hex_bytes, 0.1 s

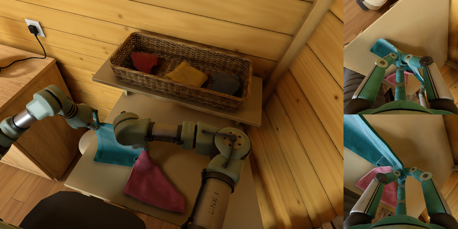R -58 697 413, 13 91 40, 98 -17 7, 3, tips 0 -1 146, 9 11 148, -9 8 146. L -261 697 473, 29 92 28, 28 -36 89, 0, tips 0 8 145, 5 -4 149, -5 -5 149. Base. Camera 874, 6 79 61, 100 -7 0

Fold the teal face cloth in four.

80E8198697F18307E6A528008008008008008008008008008078218747D781481998C800800800800800800800800800800800800
